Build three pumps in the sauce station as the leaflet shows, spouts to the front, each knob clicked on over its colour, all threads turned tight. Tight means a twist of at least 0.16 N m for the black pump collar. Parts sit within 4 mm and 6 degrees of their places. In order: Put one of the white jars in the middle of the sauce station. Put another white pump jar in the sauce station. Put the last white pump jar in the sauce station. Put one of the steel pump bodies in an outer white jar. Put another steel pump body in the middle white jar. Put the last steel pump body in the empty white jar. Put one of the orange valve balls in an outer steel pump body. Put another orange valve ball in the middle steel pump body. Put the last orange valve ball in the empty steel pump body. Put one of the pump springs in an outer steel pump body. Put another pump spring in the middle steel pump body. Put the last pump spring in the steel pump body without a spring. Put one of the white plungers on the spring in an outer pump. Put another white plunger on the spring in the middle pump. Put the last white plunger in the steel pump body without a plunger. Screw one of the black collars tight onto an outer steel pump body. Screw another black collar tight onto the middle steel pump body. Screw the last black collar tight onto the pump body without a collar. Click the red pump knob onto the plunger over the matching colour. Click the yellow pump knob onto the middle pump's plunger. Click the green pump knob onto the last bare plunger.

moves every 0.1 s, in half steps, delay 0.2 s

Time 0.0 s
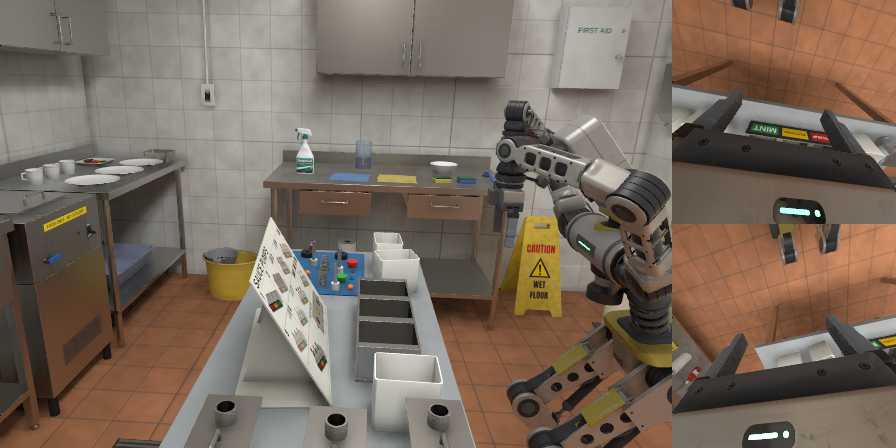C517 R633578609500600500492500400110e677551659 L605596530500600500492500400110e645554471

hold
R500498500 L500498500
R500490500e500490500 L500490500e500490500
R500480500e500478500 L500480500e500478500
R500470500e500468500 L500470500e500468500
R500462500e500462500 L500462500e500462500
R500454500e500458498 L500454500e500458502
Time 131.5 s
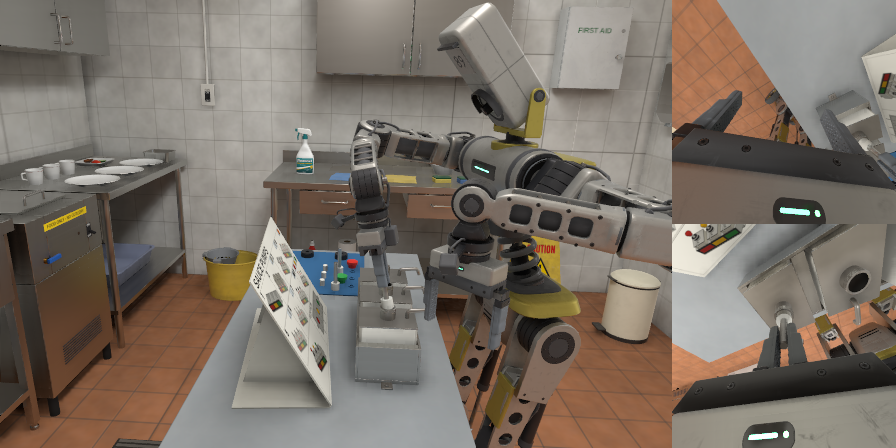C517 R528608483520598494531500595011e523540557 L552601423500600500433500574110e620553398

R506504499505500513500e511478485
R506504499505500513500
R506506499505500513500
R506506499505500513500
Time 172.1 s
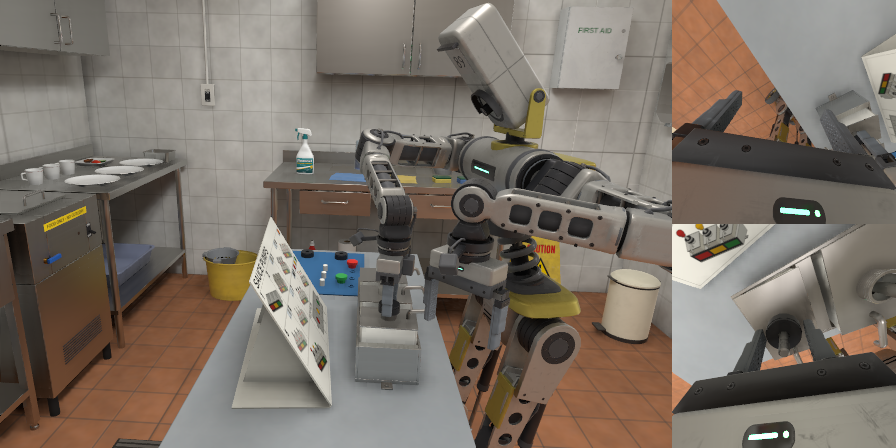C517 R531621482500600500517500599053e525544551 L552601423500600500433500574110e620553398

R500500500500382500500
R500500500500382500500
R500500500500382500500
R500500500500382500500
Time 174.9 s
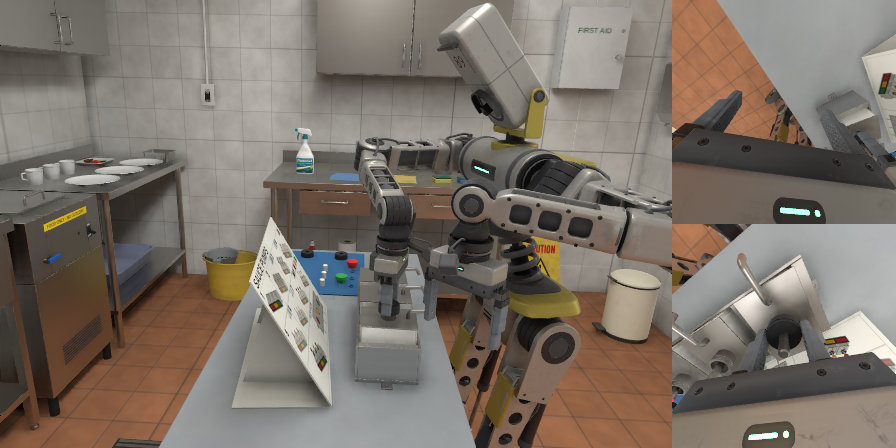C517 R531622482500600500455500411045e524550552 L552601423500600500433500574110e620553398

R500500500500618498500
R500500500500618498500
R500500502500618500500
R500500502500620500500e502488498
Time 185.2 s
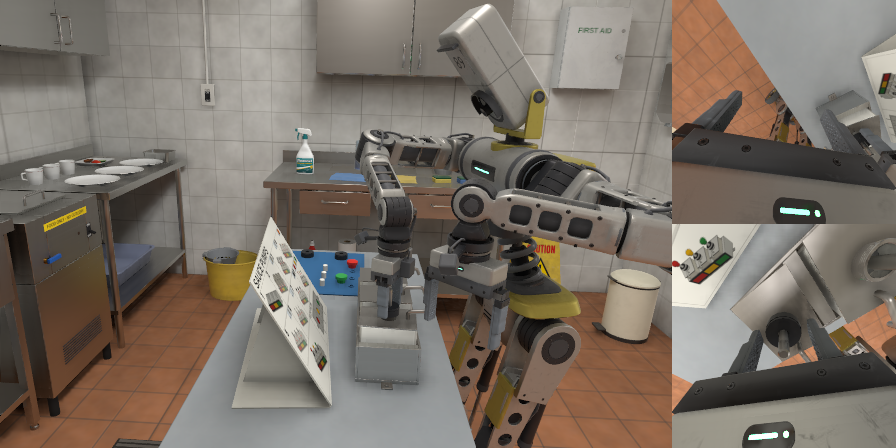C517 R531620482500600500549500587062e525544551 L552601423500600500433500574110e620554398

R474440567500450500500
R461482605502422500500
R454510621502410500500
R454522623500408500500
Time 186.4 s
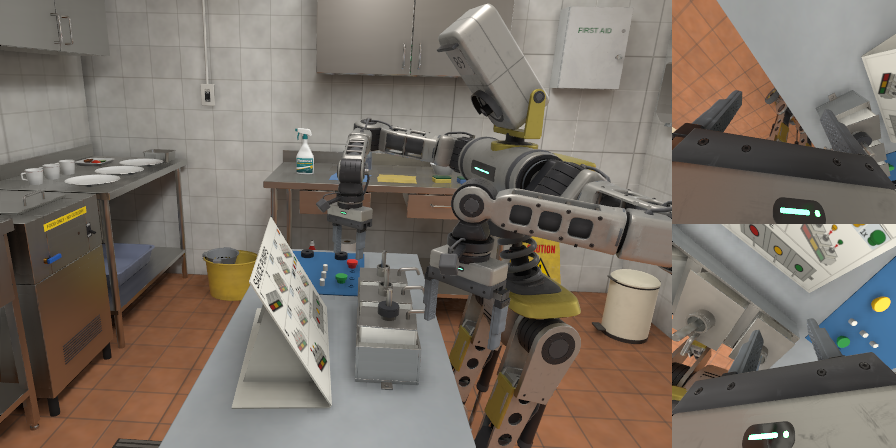C517 R509613543500600499420500560062e525543613 L552601423500600500433500574110e620553398

R461524624502460502500
R461524624502464500500
R463526623502468500500
R463526623500470500500
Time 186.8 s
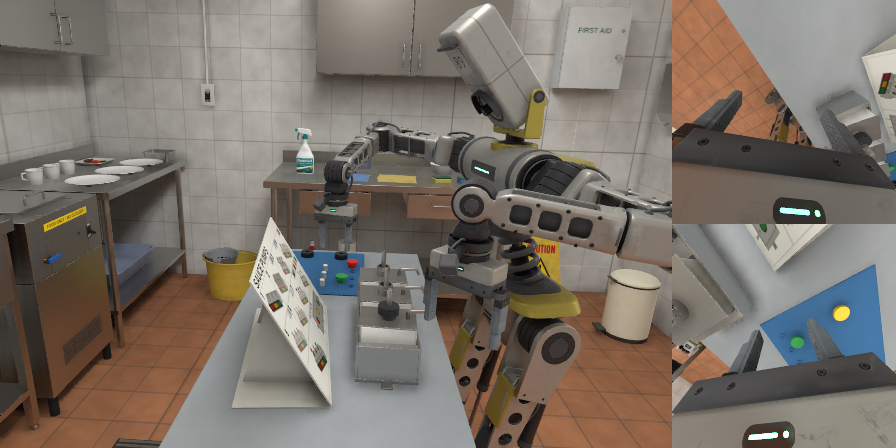C517 R500619571500600499404500529062e537546631 L552601423500600500433500574110e620553398

R463526625500474500500
R463524625500476502500e534504525
R463524623502478502500
R463524623502482502500
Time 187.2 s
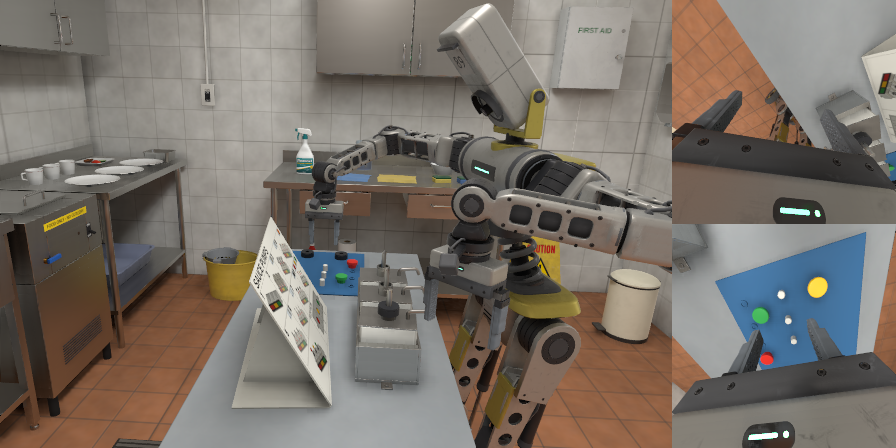C517 R492624598500600499400500507062e547550641 L552601423500600500433500574110e620553398

R465526625500484500500
R467524623500484500500
R467522616502486502500
R468522604502488502500
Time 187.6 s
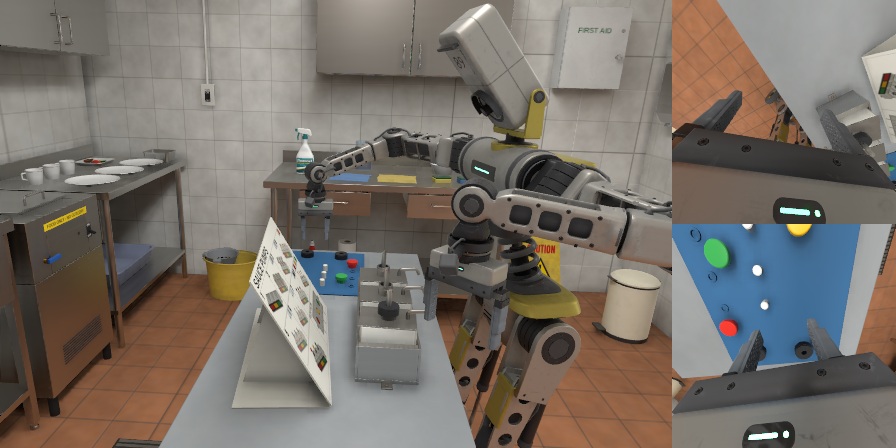C517 R485630625500600499400500493062e551552643 L552601423500600500433500574110e620553398

R475516580500490500500
R483510551500492500500
R491504523
R497502507
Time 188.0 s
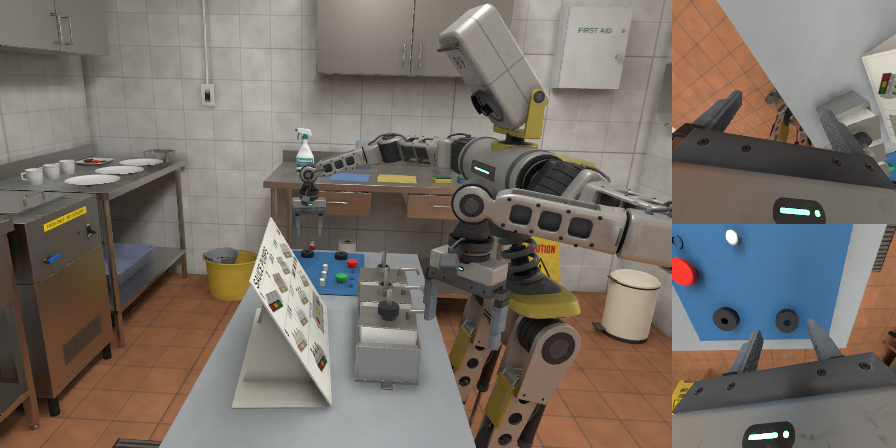C517 R478635649500600499401500483062e545557639 L552601423500600500433500574110e620553398

hold
hold
R500516498
R500534500
R500548500
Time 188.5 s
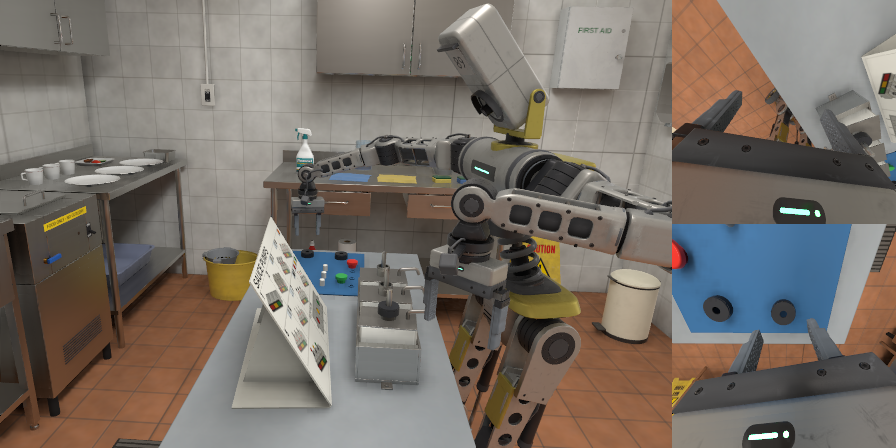C517 R477635651500600499402500482062e545557639 L552601423500600500433500574110e620553398

R500554500
R502556498
R500552500
R500542500
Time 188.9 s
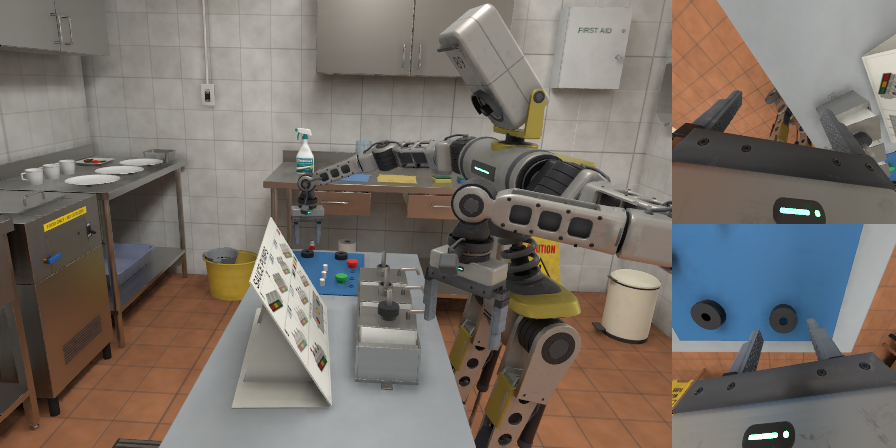C517 R477645651500600499402500482062e542562636 L552601423500600500433500574110e620553398

R500530500
R500516500
hold
hold
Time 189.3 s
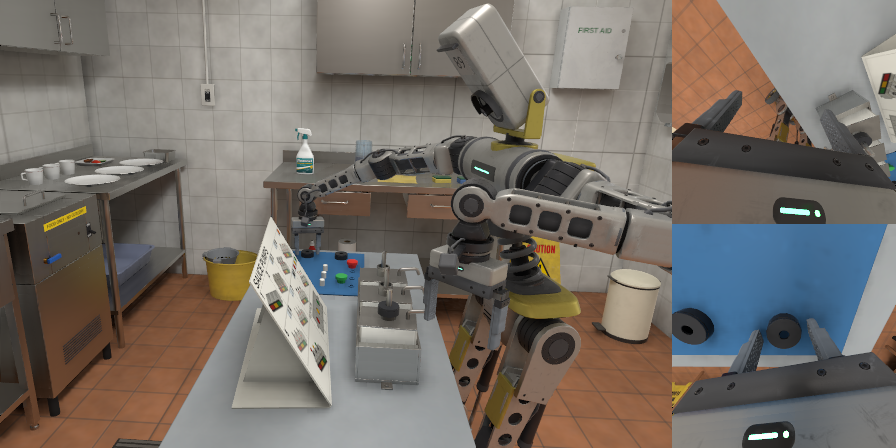C517 R478654651500600499402500482062e540568632 L552601423500600500433500574110e620553398

R500498502502500500478
hold
hold
hold
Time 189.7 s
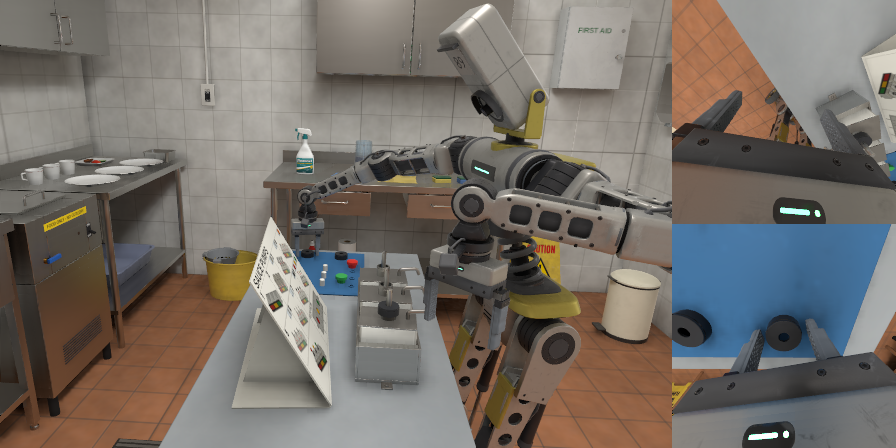C517 R478655651500600500402500482046e540568632 L552601423500600500433500574110e620553398

R500500500500500500493
hold
R500500500500500500504
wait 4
R501476496500498500500
R505454487500494500500e519454529
R516444461500480500500
R526446435498464500500
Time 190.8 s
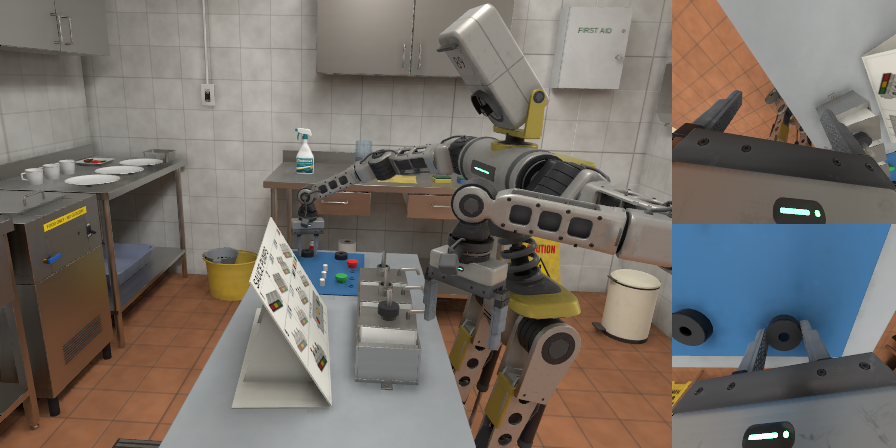C517 R478653651500600500402500482045e540567633 L552601423500600500433500574110e620553398

R534446416498452500500
R541446400500446498500
R543446392500442498500
R542446390500438498500
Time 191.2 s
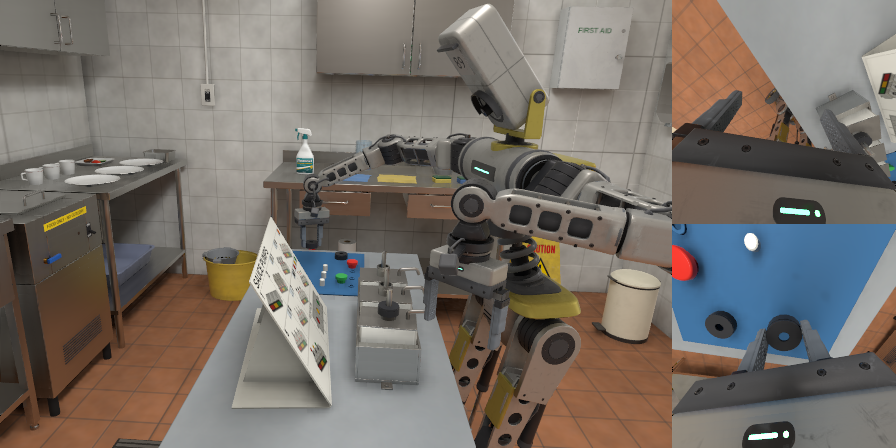C517 R483641638499600500409499458045e549556642 L552601423500600500433500574110e620554398

R544448389500438498500
R544448387500438498500
R543450385500438498500
R543452385500436500500e476482483
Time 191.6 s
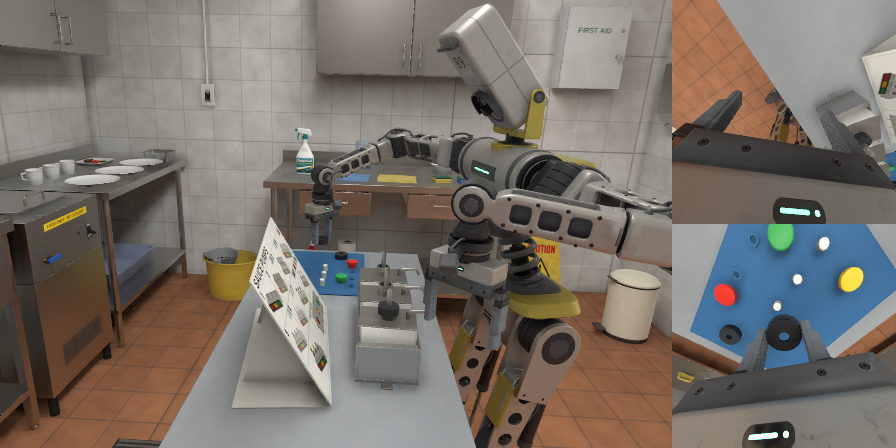C517 R492629615499600500436500423045e554552645 L552601423500600500433500574110e620554398

R545458385500436498500e463478474
R547460383500436498500e455476465
R547464383500436498500
R545468383500436500500
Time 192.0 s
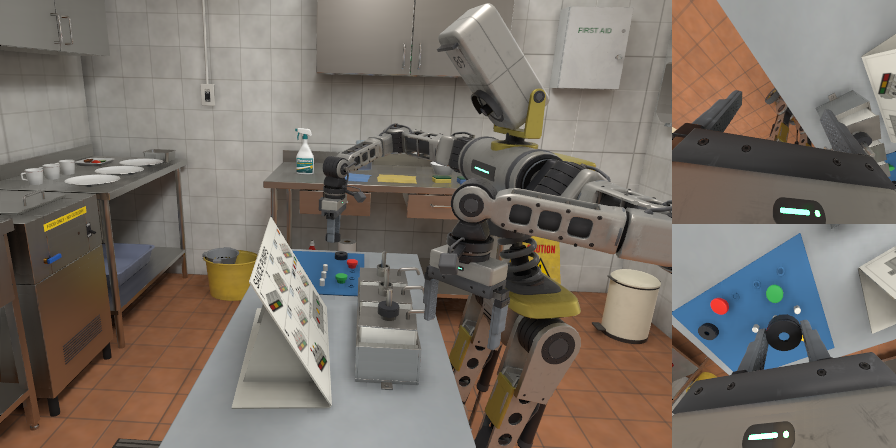C517 R502618590499600500479500402045e549548642 L552601423500600500433500574110e620553398

R547470383498434500500
R547474383498434498500
R546478381500434498500e437480412
R546480381500434500500e442476398
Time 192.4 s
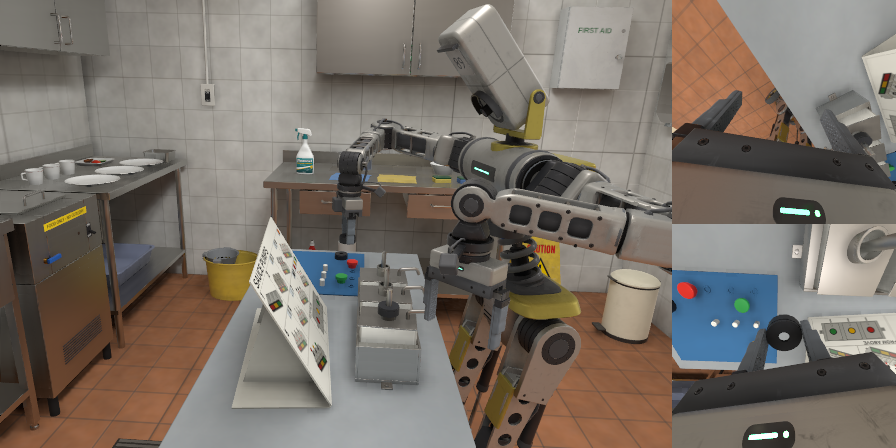C517 R512611564499600500528501404045e537544631 L552601423500600500433500574110e620554398

R548482380500436500500
R548484380498436500500
R545486385498436498500
R541488394500440498500
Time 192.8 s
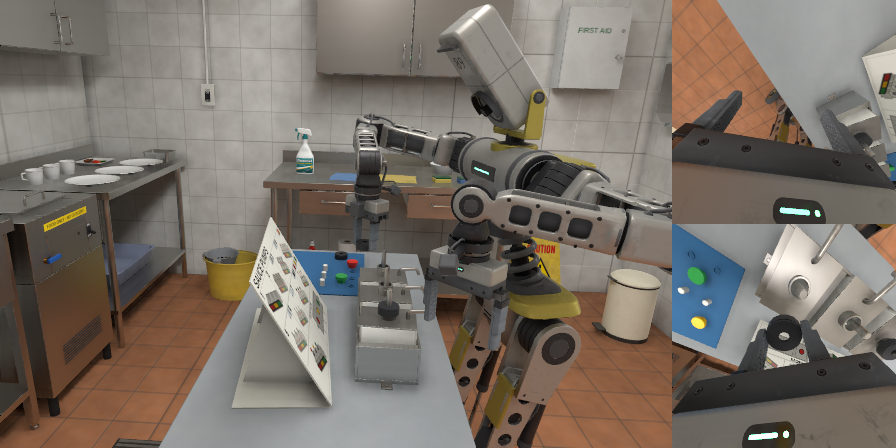C517 R522607538500600501571501429045e524539609 L552601423500600500433500574110e620554398

R534496414500454500500
R522506444498470500500
R512510471498484500500
hold
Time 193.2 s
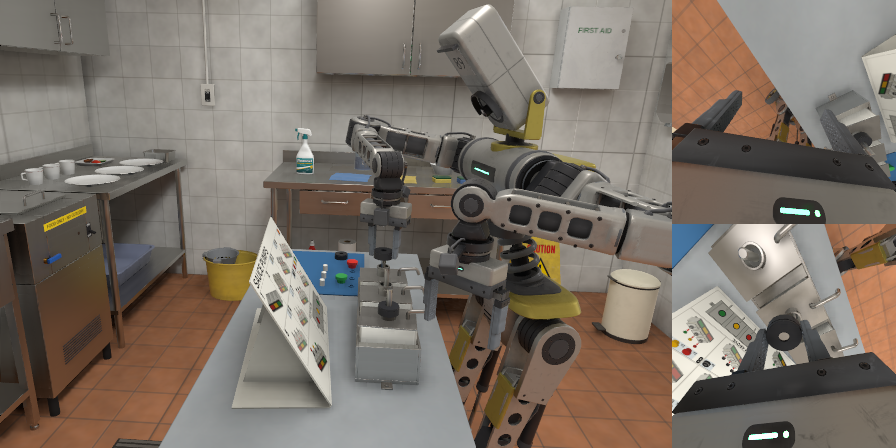C517 R531604516500600501594500465045e519539586 L552601423500600500433500574110e620554398

hold
hold
R500500500500500500500
hold
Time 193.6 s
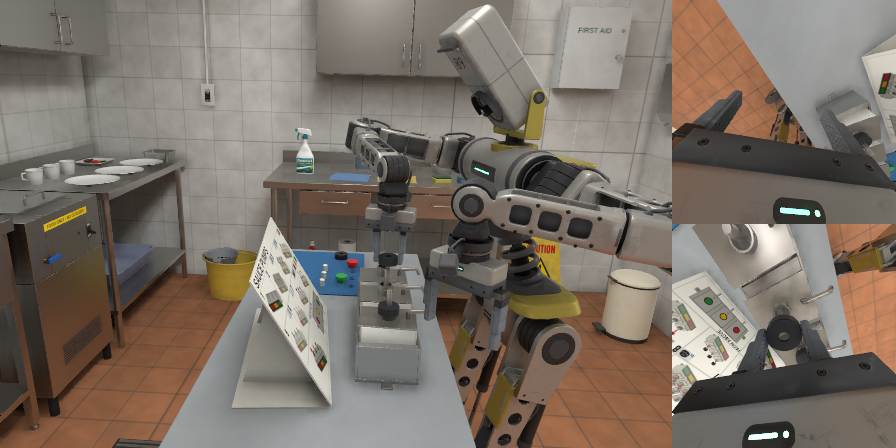C517 R533606512500600500596500472045e519540582 L552601423500600500433500574110e620554398

hold
R498502500
R497516505
R497532507500498500500e498508502
R499542504498496500500
R500544502
R500540500500498500500
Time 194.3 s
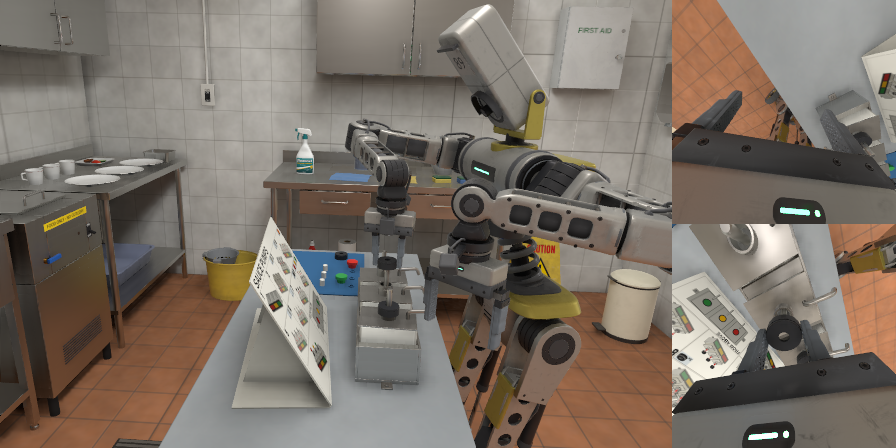C517 R532609512500600500596500473045e518541582 L552601423500600500433500574110e620554398

R500534500500506500500
R500524500500548500500
R500514500500592500500
R500508500500612500500
